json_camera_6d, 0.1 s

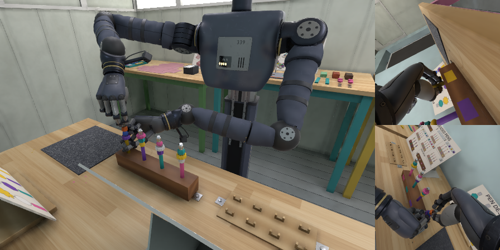R -191 -14 597, 4 92 40, 14 39 -91, 8, tips 15 35 125, 24 58 125, 6 59 125, -10 40 66, -21 39 60. L -190 68 626, -53 61 -59, 83 24 -50, 0, tips 15 -40 123, 24 -53 126, 6 -48 124, -10 -43 56, -22 -42 51. Base. Camera 407, -3 -89 -46
{"right": {"position": [-0.191, -0.014, 0.597], "rotation": [0.989, -0.094, 0.116, 0.144, 0.387, -0.911], "gripper": 0.008, "thumb": [0.015, 0.035, 0.125], "index": [0.024, 0.058, 0.125], "middle": [0.006, 0.059, 0.125], "ring": [-0.010, 0.040, 0.066], "little": [-0.021, 0.039, 0.060]}, "left": {"position": [-0.190, 0.068, 0.626], "rotation": [0.162, 0.759, 0.631, 0.832, 0.238, -0.501], "gripper": 0.000, "thumb": [0.015, -0.040, 0.123], "index": [0.024, -0.053, 0.126], "middle": [0.006, -0.048, 0.124], "ring": [-0.010, -0.043, 0.056], "little": [-0.022, -0.042, 0.051]}, "base": [0.000, 0.000, 0.000]}

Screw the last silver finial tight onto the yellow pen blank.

{"right": {"position": [-0.190, -0.015, 0.597], "rotation": [0.989, -0.092, 0.117, 0.144, 0.385, -0.912], "gripper": 0.005, "thumb": [0.016, 0.035, 0.125], "index": [0.024, 0.053, 0.125], "middle": [0.006, 0.060, 0.125], "ring": [-0.010, 0.040, 0.066], "little": [-0.021, 0.039, 0.060]}, "left": {"position": [-0.187, 0.065, 0.634], "rotation": [0.170, 0.758, 0.629, 0.828, 0.236, -0.508], "gripper": 0.000, "thumb": [0.018, -0.072, 0.106], "index": [0.016, -0.026, 0.110], "middle": [0.005, -0.041, 0.120], "ring": [-0.010, -0.044, 0.056], "little": [-0.021, -0.041, 0.052]}, "base": [0.000, 0.000, 0.000]}
